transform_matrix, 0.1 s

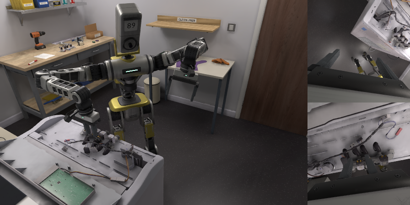R 448 -304 105, -3 4 -100, -79 -61 0, 36. L 503 127 238, 7 -28 -96, -53 -82 20, 110. Base. Camera 1273 -297 726, -80 30 -52, 36 93 -2
right matrix: 0.613 -0.789 -0.031 0.448 -0.788 -0.614 0.035 -0.304 -0.047 0.003 -0.999 0.105; gripper: 0.036
left matrix: 0.843 -0.534 0.071 0.503 -0.498 -0.822 -0.276 0.127 0.206 0.197 -0.958 0.238; gripper: 0.110
base: 0.000 0.000 0.000

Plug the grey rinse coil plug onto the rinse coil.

right matrix: 0.613 -0.789 0.032 0.442 -0.788 -0.614 -0.039 -0.312 0.050 -0.001 -0.999 0.108
left matrix: 0.842 -0.534 0.072 0.503 -0.498 -0.822 -0.276 0.127 0.207 0.197 -0.958 0.238
